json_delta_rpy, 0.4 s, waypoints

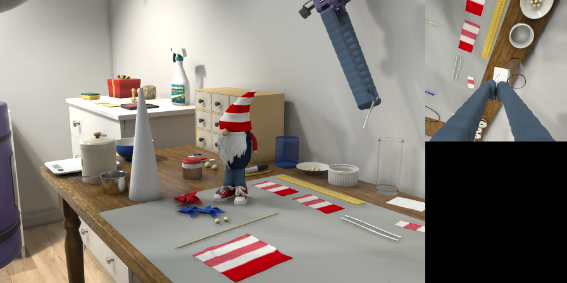R 967 -333 263, 7 -44 -89, 97 23 -4, 3. Camera 5 -1072 391, 53 82 -20, 84 -54 -1

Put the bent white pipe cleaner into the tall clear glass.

{"arm": {"position": {"x": 72.9, "y": -1.4, "z": -23.6}, "rotation": {"roll": -24.9, "pitch": -0.5, "yaw": 11.6}, "grip": 0.00}}
